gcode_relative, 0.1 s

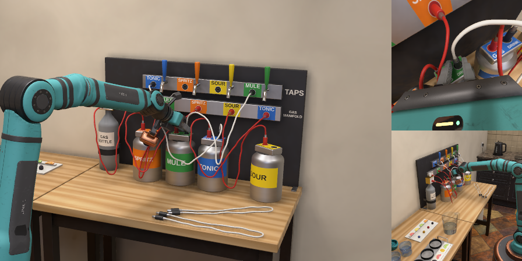R 762 -473 1005, 62 -55 -56, -67 -75 0, 24. Camera -1216 -551 1493, 97 2 -24, 2 -100 3

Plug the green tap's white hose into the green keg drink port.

G91 G1 X-11.5 Y9.1 Z8.7 A0.0 B0.0 C0.0 S24.4
